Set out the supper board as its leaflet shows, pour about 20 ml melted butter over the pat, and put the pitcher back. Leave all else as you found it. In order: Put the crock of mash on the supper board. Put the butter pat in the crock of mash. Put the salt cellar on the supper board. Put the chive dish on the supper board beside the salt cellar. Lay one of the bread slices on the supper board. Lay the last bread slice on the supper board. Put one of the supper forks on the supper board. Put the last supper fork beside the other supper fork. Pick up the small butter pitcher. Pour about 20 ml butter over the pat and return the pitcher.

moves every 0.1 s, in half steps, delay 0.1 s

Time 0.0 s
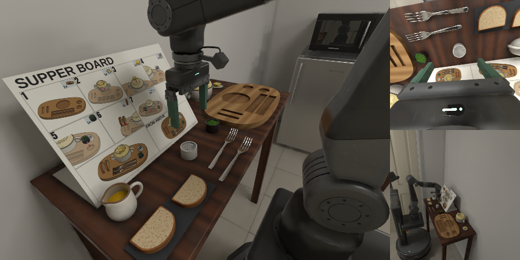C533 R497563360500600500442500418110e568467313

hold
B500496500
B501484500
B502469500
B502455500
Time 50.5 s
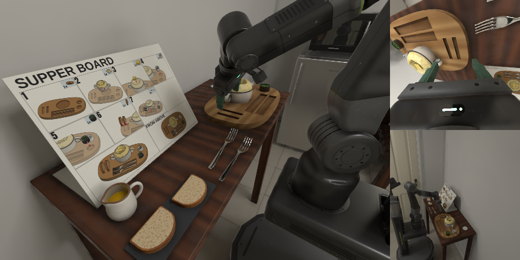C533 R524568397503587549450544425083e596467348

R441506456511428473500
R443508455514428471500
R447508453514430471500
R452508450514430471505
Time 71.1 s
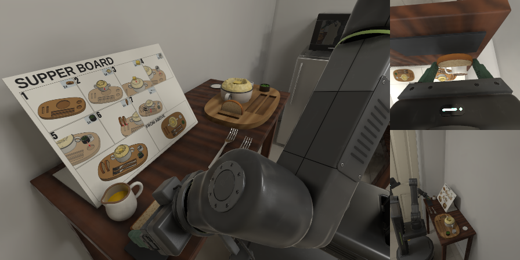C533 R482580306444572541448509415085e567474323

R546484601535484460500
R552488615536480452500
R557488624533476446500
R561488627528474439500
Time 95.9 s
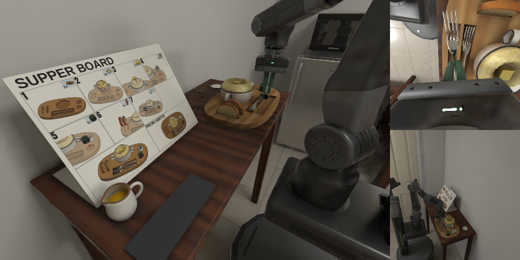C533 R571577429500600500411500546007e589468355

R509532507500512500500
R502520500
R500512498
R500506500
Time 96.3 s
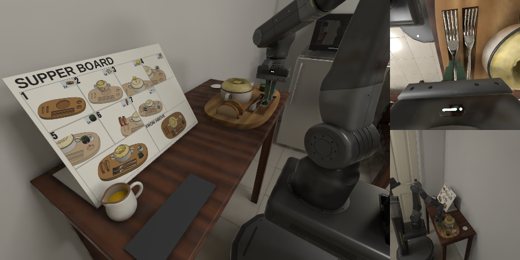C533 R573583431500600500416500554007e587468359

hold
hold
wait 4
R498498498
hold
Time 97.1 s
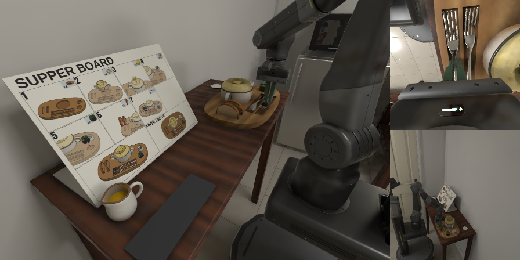C533 R573584431500600500416500554007e587468360

R500500498
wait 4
R500502498
R500504498
R498506500
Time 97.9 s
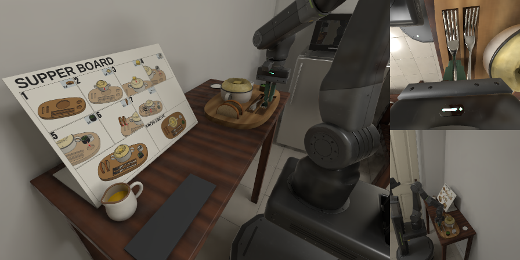C533 R573584431500600500416500554007e587468360

R498510500
R500514500
R500514498
R500512498
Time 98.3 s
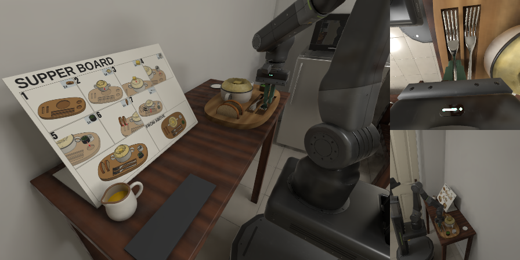C533 R573586431500600500416500554007e586468361

R500508500
R500504500
R500502500500500500514
R498500498500500500504
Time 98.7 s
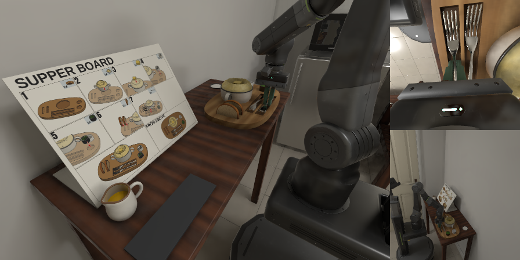C533 R573588431500600500416500554007e586469363

hold
hold
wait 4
R500498500
R500490500
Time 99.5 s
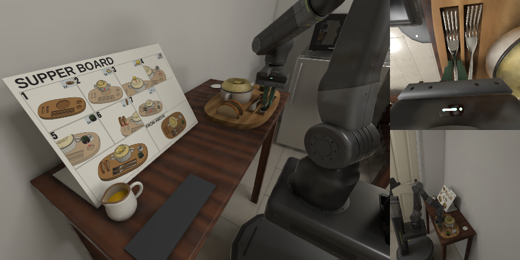C533 R573588431500600500416500554011e586469363

R498480498
R493464491
R488448484
R475444471500502500500
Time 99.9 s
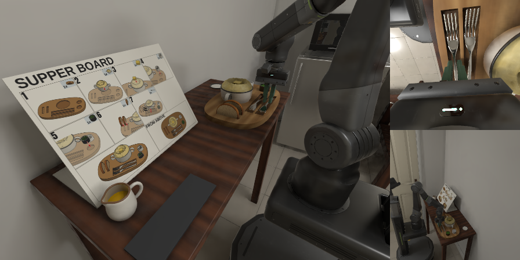C533 R572583430500600500416500554011e588468357

R461450459
R447464443500504500500
R436480431500504500506
R425488420500504500500
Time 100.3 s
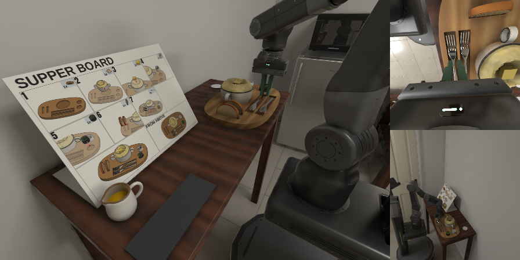C533 R565574422500600500417500555011e593467348

R418492413498504500518
R413496408498506502500
R411498404498506502512
R410500402500506502500
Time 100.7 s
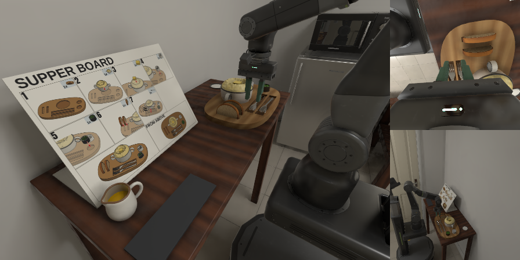C533 R548572404501600500419500558029e600468343

R410502402500506502512
R407502404498506502500
R407502404498506502512
R407504404498506502500
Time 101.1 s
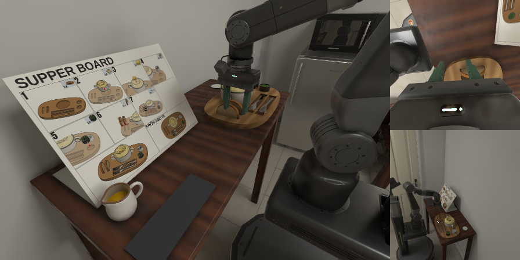C533 R527572381501600501422500562062e599468348

R408504402498506502512
R408504402498506502500
R408504402498504502505
R407504404498504502500
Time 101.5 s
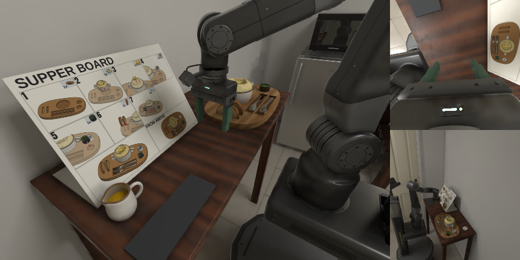C533 R507572360500600501424500565082e585468348

R407504404498506500500
R407504404498506500500
R409504404498506502500
R409504404498506502500
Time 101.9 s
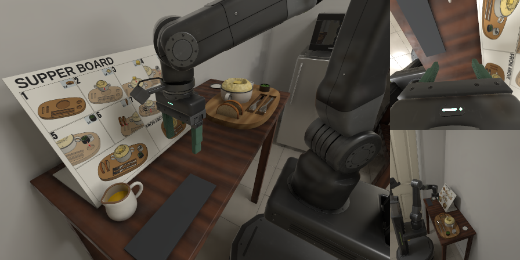C533 R488573339501600501427500568082e567471342

R409504404498506502500
R409506406500506502500
R415506411500506500500
R429512424
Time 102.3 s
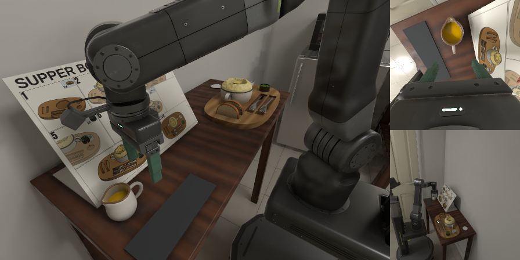C533 R469574319500600501430500571082e550478332

R447516445498502502500
R470518468498502502500
R488518486
R497516496
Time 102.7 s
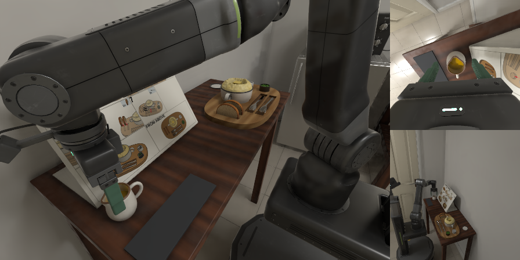C533 R459577308501600500431500573082e542482327

R500512500
hold
hold
R502500500
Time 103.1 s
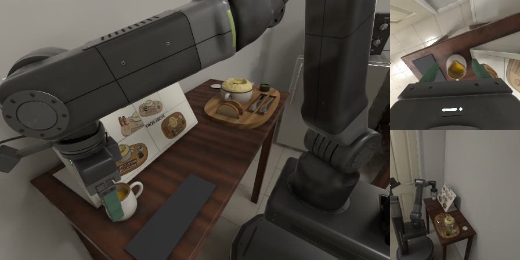C533 R459579308500600500431500573082e541483326

hold
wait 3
R502498502
R504496502
hold
